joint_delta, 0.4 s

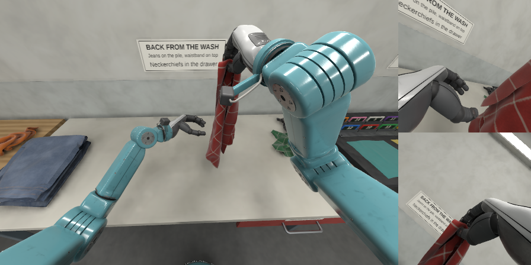R joints 65 12 -35 133 3 -100 37, 494 -77 1341, 75 13 -65, 64 10 76, 0, tips 17 45 122, 23 57 125, 5 53 123. L joints 34 13 -26 97 54 -47 52, 550 -12 1090, 0 -94 -34, -100 0 0, 43, tips 15 -18 124, 21 -76 125, 4 -77 125. Torso joints 385. Base. Head 0 42. Camera 127 0 1448, 74 0 -67, 0 -100 0

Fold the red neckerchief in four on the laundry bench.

Rt502523488i497481492m500497499 L513495471498476514533501t500500500i500500500m500500500 B500500500 E500501
